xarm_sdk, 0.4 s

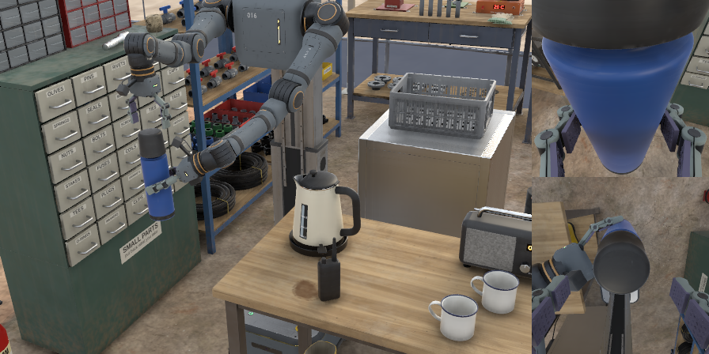R 670 -83 1277, 1 3 -100, -8 -100 -3, 106. L 679 -85 1098, 30 -85 -43, -94 -33 -2, 72. Camera 2048 1053 1941, -79 -44 -43, -47 88 -4
right.set_servo_cartesian([669.6, -83.0, 1277.3, -178.1, -0.6, -4.6])
right.set_gripper_position(849)
left.set_servo_cartesian([679.4, -84.7, 1097.6, -177.3, -64.4, -73.2])
left.set_gripper_position(575)

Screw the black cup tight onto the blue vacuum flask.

right.set_servo_cartesian([673.8, -84.8, 1229.7, -178.1, -0.7, -4.6])
right.set_gripper_position(850)
left.set_servo_cartesian([679.0, -84.4, 1099.2, -177.3, -64.4, -73.3])
left.set_gripper_position(499)
